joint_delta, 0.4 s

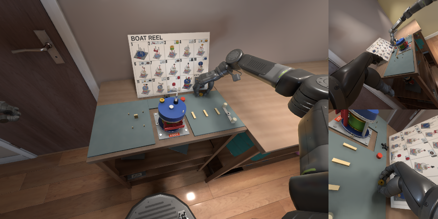R joints 104 51 -107 58 136 -68 -76, 596 -348 25, 0 0 -100, 30 95 0, 21, tips 15 29 124, 24 64 126, 7 65 125, -10 40 66, -21 39 59. L joints 89 100 -72 108 154 -62 -68, 389 345 186, 21 -45 -87, -37 78 -50, 96, tips 15 12 123, 21 -106 124, 4 -106 125, -13 -107 122, -28 -104 102. Torso joints 182. Base. Head -13 40. Camera 157 -19 461, 63 -17 -76, -22 -97 4

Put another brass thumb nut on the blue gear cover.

R500500500500500500500492t500500500i500495499m500492500r500500500l500500500 E499500
